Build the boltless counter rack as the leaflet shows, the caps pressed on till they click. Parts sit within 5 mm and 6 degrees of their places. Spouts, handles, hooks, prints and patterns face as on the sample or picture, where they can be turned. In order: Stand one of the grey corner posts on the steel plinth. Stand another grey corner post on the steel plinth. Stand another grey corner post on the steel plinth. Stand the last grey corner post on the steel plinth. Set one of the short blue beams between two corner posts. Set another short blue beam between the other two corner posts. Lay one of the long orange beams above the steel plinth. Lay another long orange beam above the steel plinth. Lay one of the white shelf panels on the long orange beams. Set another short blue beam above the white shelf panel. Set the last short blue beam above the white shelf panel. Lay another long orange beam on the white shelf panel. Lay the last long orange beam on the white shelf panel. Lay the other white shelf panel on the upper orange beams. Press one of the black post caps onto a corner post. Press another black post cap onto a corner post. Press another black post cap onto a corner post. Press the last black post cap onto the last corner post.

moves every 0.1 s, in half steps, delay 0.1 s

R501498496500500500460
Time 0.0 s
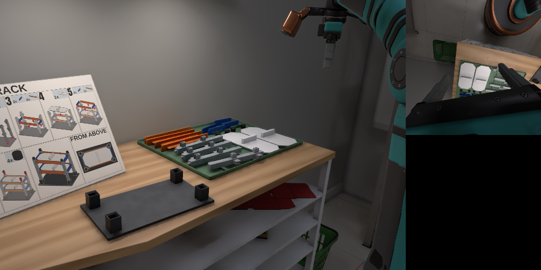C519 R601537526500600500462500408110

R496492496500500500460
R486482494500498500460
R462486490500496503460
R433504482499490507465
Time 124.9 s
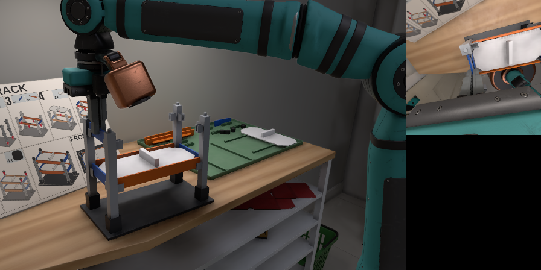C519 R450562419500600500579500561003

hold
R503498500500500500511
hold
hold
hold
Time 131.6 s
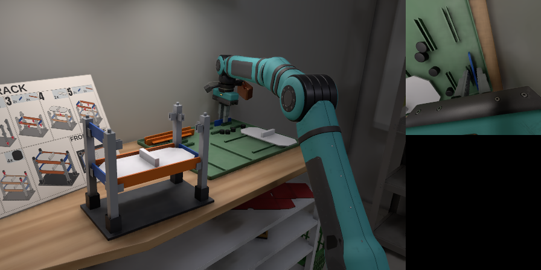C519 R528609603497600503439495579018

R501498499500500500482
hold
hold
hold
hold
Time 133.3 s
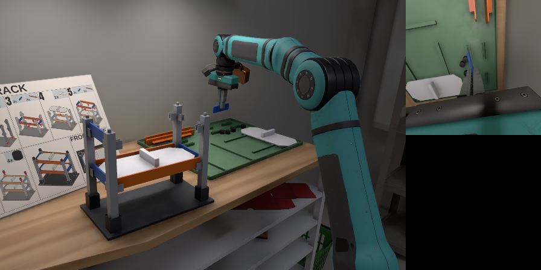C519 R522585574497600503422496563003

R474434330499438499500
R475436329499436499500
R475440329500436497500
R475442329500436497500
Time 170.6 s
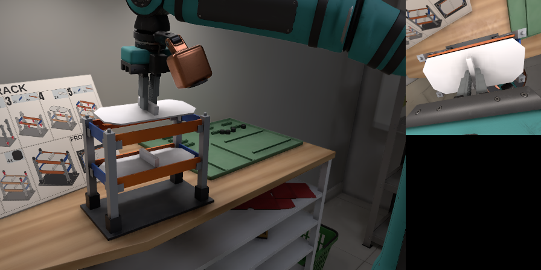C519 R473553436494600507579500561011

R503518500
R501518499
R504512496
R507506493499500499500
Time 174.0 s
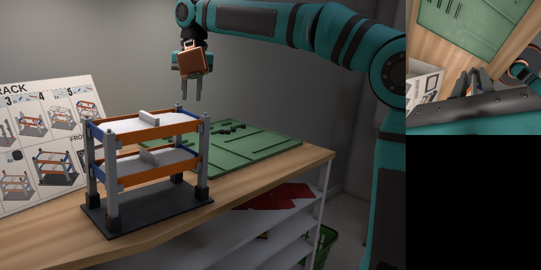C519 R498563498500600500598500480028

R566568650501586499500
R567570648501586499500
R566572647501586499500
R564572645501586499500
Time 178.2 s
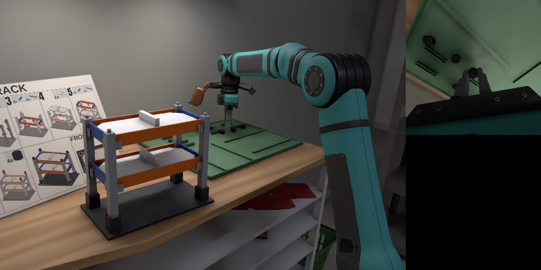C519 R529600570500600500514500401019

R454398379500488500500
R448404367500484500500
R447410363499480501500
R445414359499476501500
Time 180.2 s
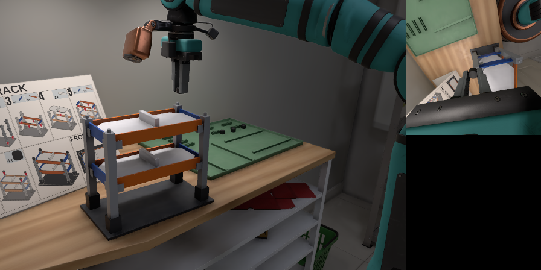C519 R488550466500600500561500421019

hold
hold
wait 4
R503500500
hold
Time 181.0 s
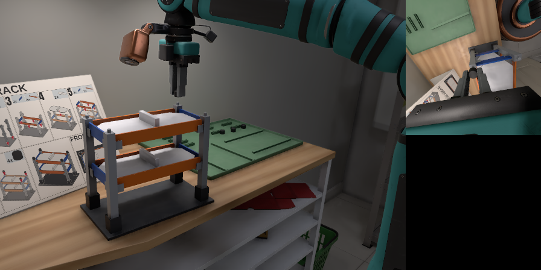C519 R487551465500600500561500421019

hold
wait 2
R501504499
R500510497
R500516497
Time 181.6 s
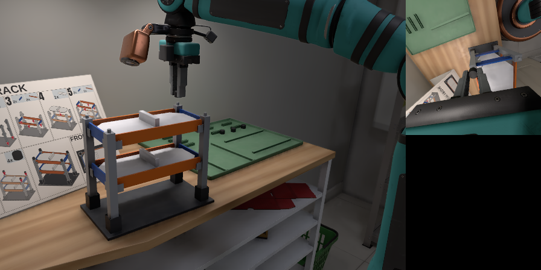C519 R487552465500600500561500421019

R500518497
R501518499
R501518499
R501522499
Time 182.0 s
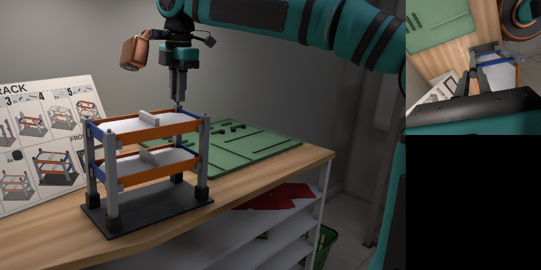C519 R487555465500600500561500421019

R501524499
R501526499
R501532499
hold
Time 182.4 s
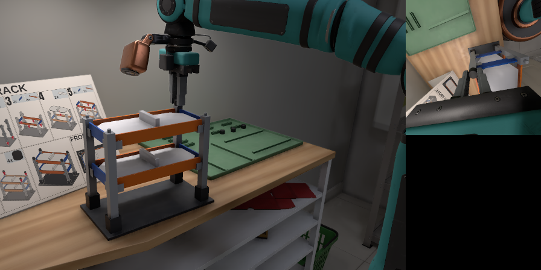C519 R487557465499600500561501421019

R499528501
R500514500
R500500500
R501490499
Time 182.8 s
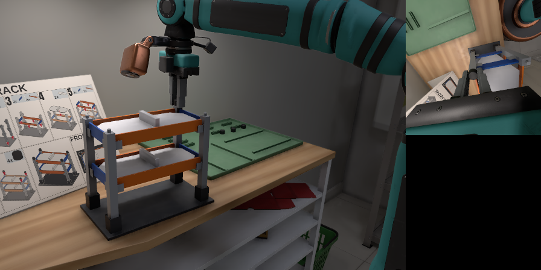C519 R487558465500600500561500421019

R501484499
R503480497
R504480499
hold
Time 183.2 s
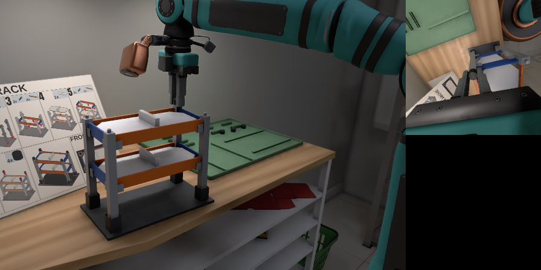C519 R487557465500600500561500421019

hold
R501494499
hold
hold
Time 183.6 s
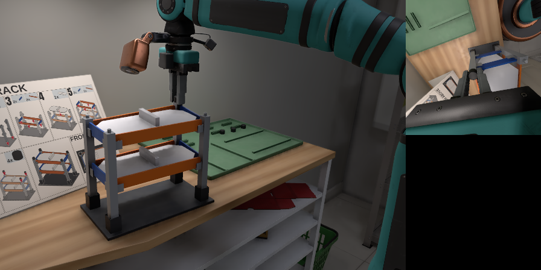C519 R487556465500600500561500421019

R501504499
R501512499500500500512
R501512499
hold
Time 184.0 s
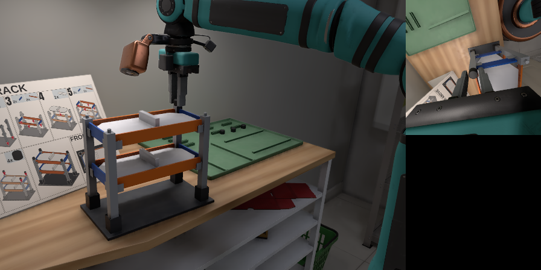C519 R487557465500600500561500421031

hold
R501496499
R501482499
R503464500
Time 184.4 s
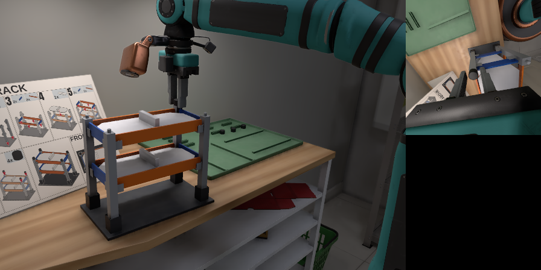C519 R487557465500600500561500421031

R513454507
R524454521500504500500
R541474549500510500500
R557498579500520500500
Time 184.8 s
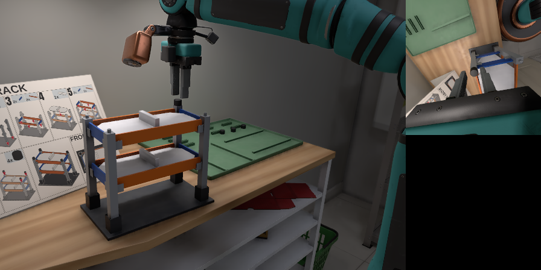C519 R490551468500600500559500420031

R569526610500540500500
R574544630500560500500
R572554641501580499500
R567560642501596499500
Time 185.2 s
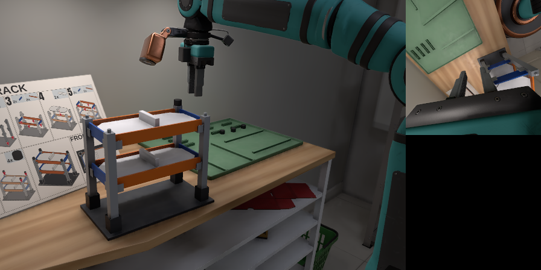C519 R501556487499600499535499406031

R563562641501606499500
R562564640501612499500
R559566640501612499500
R556566640501612499500
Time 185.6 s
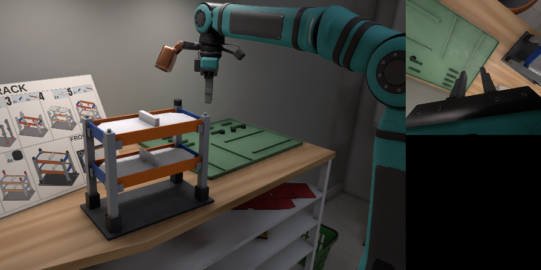C519 R510567510499600499476499403031

R555568638501612499500
R555568638501614499500
R555568638501614499500
R553568640503612497500
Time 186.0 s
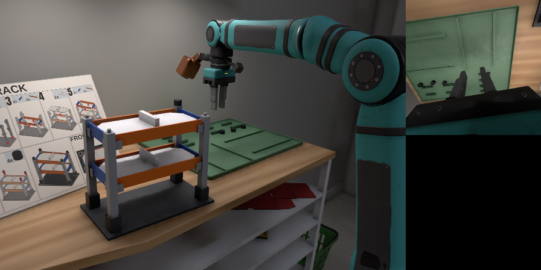C519 R519578533499600499424498436031

R552568641503612497500
R550568643503610497500
R550570643501604499500
R552570644501594499500
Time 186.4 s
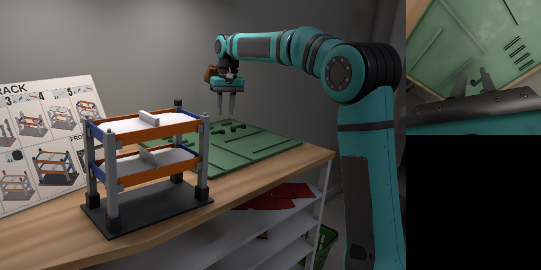C519 R527589556500600499400500491031

R550570640501574499500
R549568630501554499500
R539560603501534499500
R530550575
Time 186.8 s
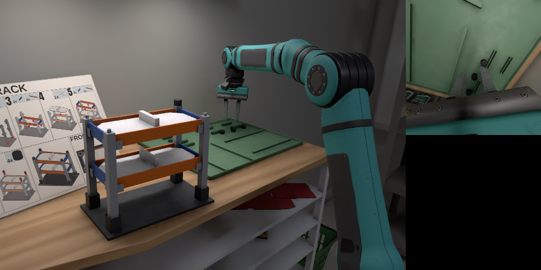C519 R535600577500600499404500527031

R517534542503508500500
R509520520
hold
hold
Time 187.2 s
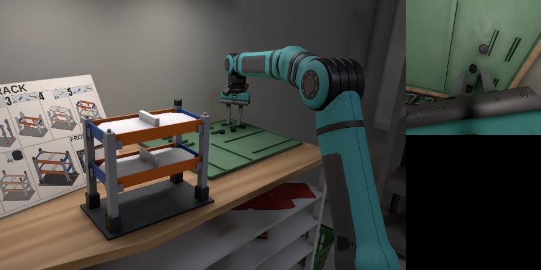C519 R537605583500600500405500530031

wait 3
R501496499
hold
R501494499
hold
hold
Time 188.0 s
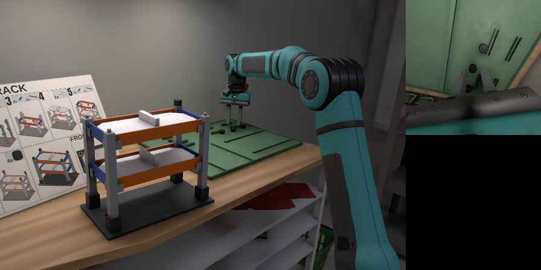C519 R537605583500600500405500530031

hold
R501510496
R503524497
R504534496
R503534497
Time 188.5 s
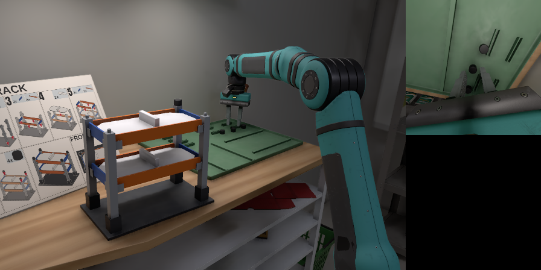C519 R537607583500600500405500530031

R501524496
R500514497
hold
R501500499500500500469
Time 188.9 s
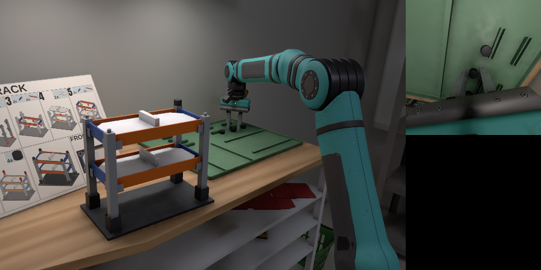C519 R537612583500600500405500530031

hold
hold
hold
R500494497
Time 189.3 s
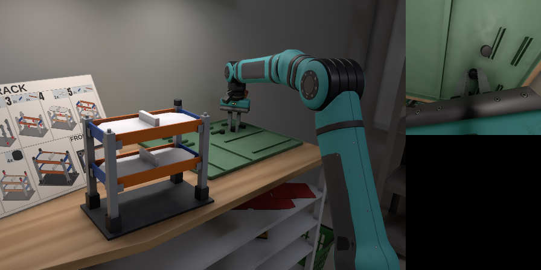C519 R537612583500600500405500530019

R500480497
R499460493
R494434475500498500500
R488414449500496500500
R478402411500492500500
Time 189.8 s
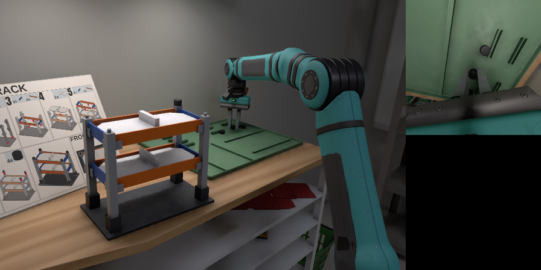C519 R536606581500600500404500530019

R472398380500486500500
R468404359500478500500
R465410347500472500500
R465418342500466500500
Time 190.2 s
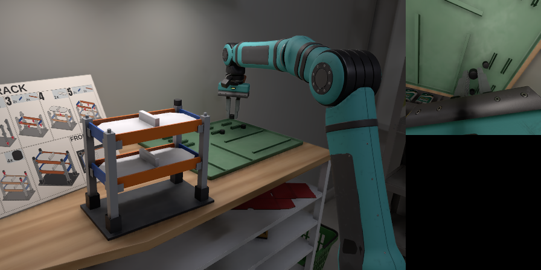C519 R532590563500600500402500521019

R465422339499462501500
R464426338499460501500
R465428336499460501500
R464430335500460500500
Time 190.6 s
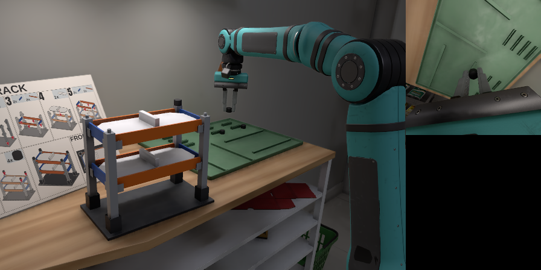C519 R526578538500600500400500501019

R465432333500458500500
R465434333500458500500
R465436333499458501500
R465436333499460501500
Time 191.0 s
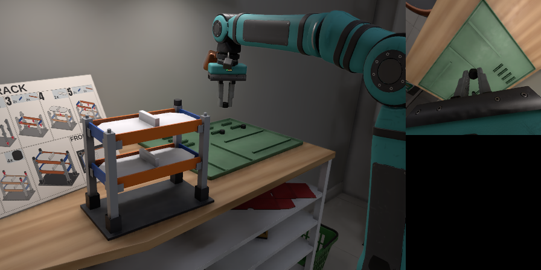C519 R520568511500600501403501478019

R464438332497460500500
R464440332497460500500
R462442331497460500500
R462446331499464501500
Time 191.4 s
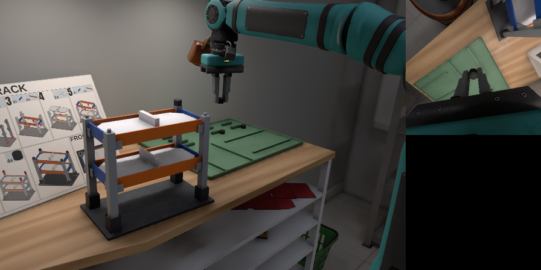C519 R514558485501600500410501456019

R462448331499470501500
R464454338499476501500
R464464349499484501500
R470482377499490501500
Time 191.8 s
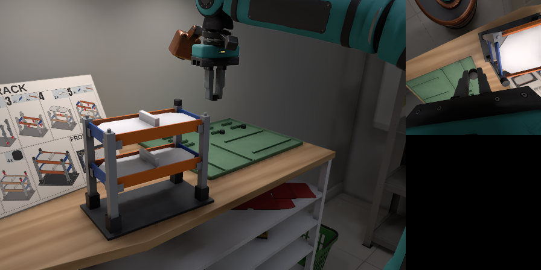C519 R508551458500600501419501442019

R475500408
R484510445
R491510472
hold
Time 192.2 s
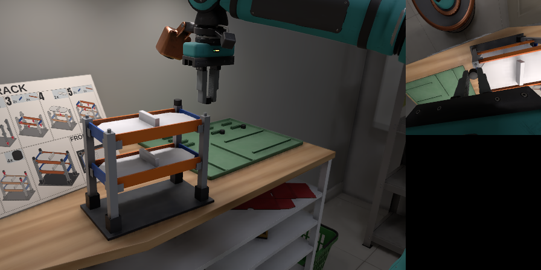C519 R505550444500600500421500439019

hold
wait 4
R501500499
hold
hold
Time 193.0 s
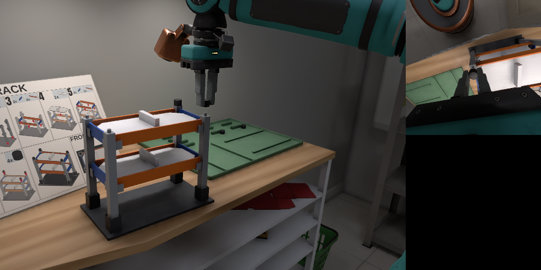C519 R504551443500600500420500439019

hold
R503506500
R504514499
R504520499
R503520497
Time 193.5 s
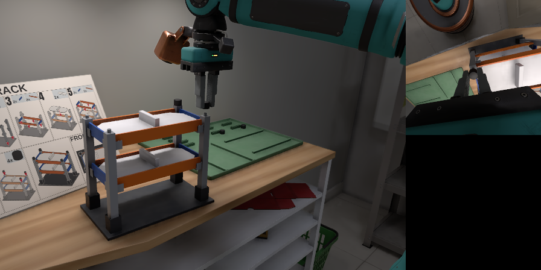C519 R504553443500600500420500439019

R501518499
R501518499
R501520499
R501524499
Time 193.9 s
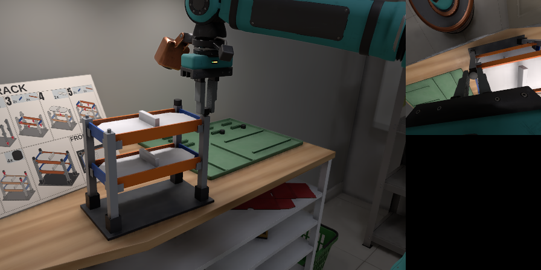C519 R504557443500600500420500439019

R501526499
R501532499
R500534500
R500528500
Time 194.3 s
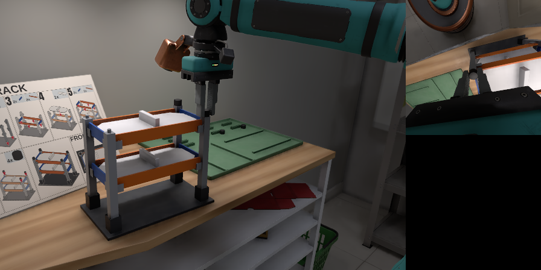C519 R505557443499600500420500439019

R500518500
R500508500
R500500500
R500492500
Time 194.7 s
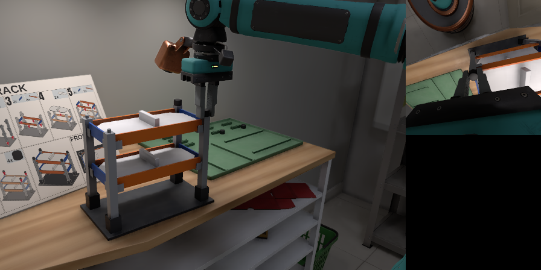C519 R504558443500600500420500439019

R503490500
R504488499
R504488499
hold
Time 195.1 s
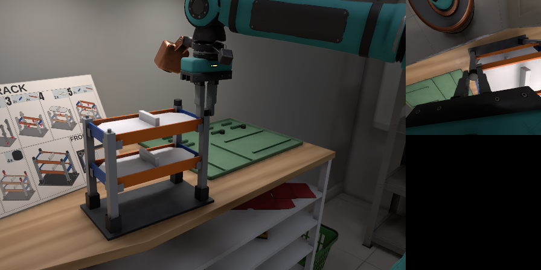C519 R504557443500600500420500439019

hold
R501494499
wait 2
R501500499
R501506499500500500512
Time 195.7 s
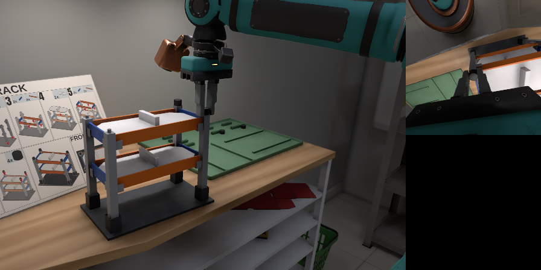C519 R504557443500600500420500439019

hold
hold
hold
R500498500
R500482500
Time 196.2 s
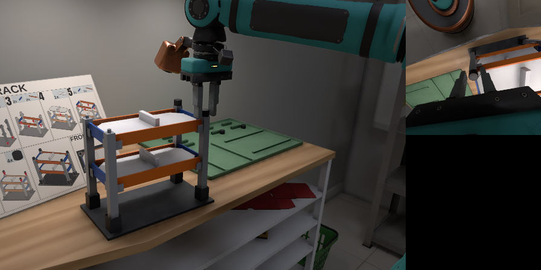C519 R504558443500600500420500439031

R501466501
R506450511
R510446527500502500500
R519462561500508500500
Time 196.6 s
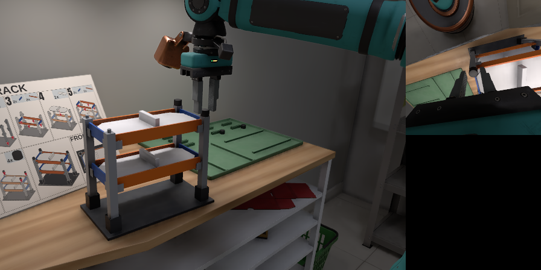C519 R504553444500600500420500439031

R527482595500516500500
R537506627500530500500
R543524647500544500500
R548538657500562500500
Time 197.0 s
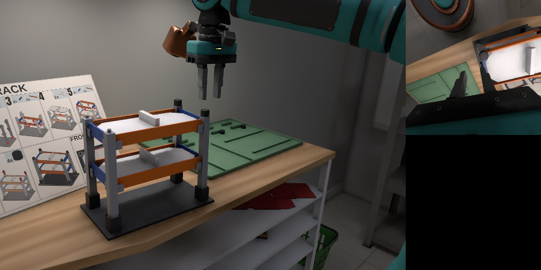C519 R508550459500600499415499448031

R550544660501576499500
R550548660501588499500
R550552657501594499500
R549554655501598499500
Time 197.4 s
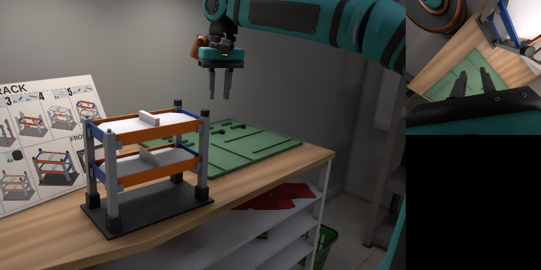C519 R516557484499600499401499487031

R548556654501600499500
R548556654501600499500
R548558654503600497500
R549558652503600497500
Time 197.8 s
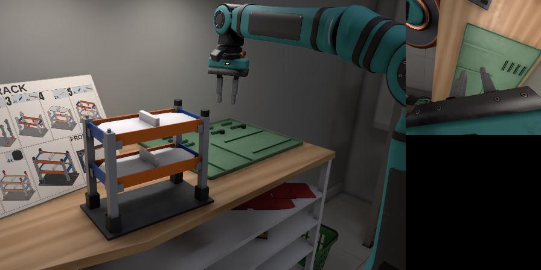C519 R523566509499600499409500541031

R548560651501602499500
R548558651501602499500
R546560652501602499500
R546560652501600499500
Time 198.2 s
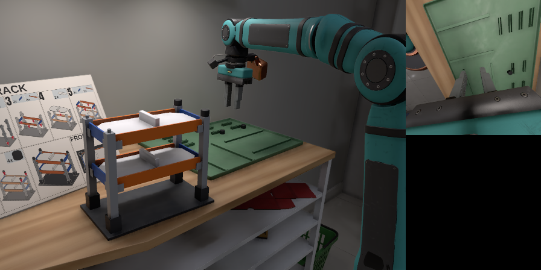C519 R530576534499600499445500583031

R546560650501600499500
R546560650501596499500
R548562651501592499500
R546562652500582500500
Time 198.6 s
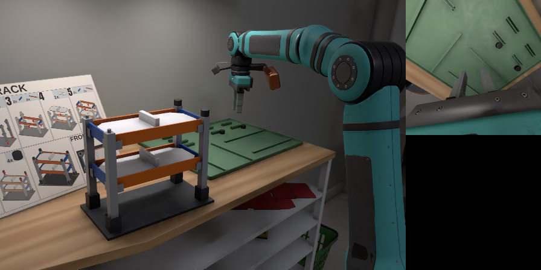C519 R537586559500600500497500600031

R548564651500570500500
R546562644500554500500
R542560631501538499500
R532554602501522499500
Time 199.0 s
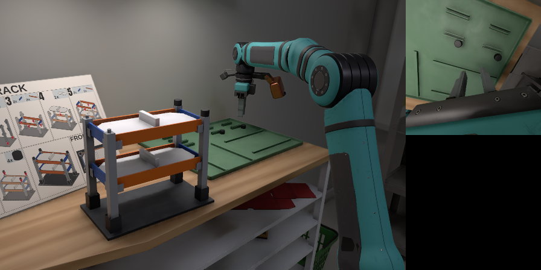C519 R545597583500600499535501594031

R523546571
R513532538
R509520517501502501500
hold
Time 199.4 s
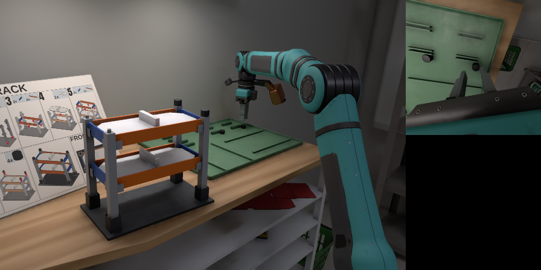C519 R548604595500600499541500591031

hold
hold
hold
R500498497
hold
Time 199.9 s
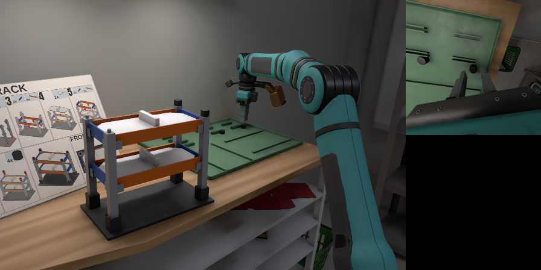C519 R548605595500600500542500591031

R499496496
hold
hold
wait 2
R503510497
